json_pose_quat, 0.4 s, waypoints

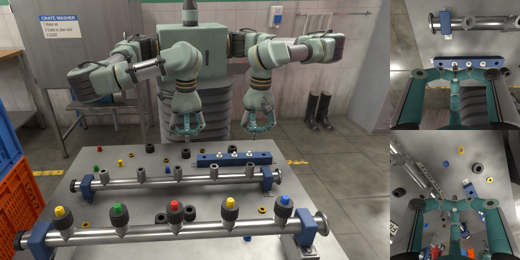R 423 -89 154, 0 0 -100, -37 93 0, 5, tips 0 -11 132, 9 5 132, -9 5 132. L 455 127 154, 0 0 -100, 36 -93 0, 5, tips 0 11 131, 8 -5 132, -10 -5 131. Base. Camera 1097 -195 549, -86 17 -49, 20 98 -1
{"right": {"position": [0.423, -0.089, 0.154], "rotation": [0.001, -0.189, 0.982, -0.001], "gripper": 0.005, "thumb": [0.000, -0.011, 0.132], "index": [0.009, 0.005, 0.132], "middle": [-0.009, 0.005, 0.132]}, "left": {"position": [0.455, 0.127, 0.154], "rotation": [0.001, 0.983, 0.181, -0.001], "gripper": 0.005, "thumb": [0.000, 0.011, 0.131], "index": [0.008, -0.005, 0.132], "middle": [-0.010, -0.005, 0.131]}, "base": [0.000, 0.000, 0.000]}

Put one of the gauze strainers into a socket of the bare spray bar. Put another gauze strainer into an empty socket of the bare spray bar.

{"right": {"position": [0.475, -0.208, 0.163], "rotation": [0.000, -0.190, 0.982, 0.000], "gripper": 0.000, "thumb": [0.000, -0.005, 0.127], "index": [-0.001, -0.001, 0.125], "middle": [0.000, -0.001, 0.125]}, "left": {"position": [0.507, 0.010, 0.164], "rotation": [0.001, 0.983, 0.182, 0.000], "gripper": 0.000, "thumb": [0.000, 0.005, 0.127], "index": [-0.001, 0.001, 0.124], "middle": [0.000, 0.000, 0.125]}}
